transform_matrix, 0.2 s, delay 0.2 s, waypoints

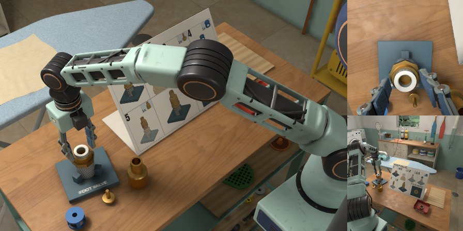R 533 391 138, 0 0 -100, 7 -100 0, 56. Base. Camera -191 638 1097, 52 -41 -75, -61 -79 1
matrix: 0.998 0.067 0.001 0.533 0.067 -0.998 -0.004 0.391 0.001 0.004 -1.000 0.138; gripper: 0.056
base: 0.000 0.000 0.000

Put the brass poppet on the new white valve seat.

matrix: 0.997 0.071 0.002 0.510 0.071 -0.997 0.000 0.389 0.002 0.000 -1.000 0.168; gripper: 0.035
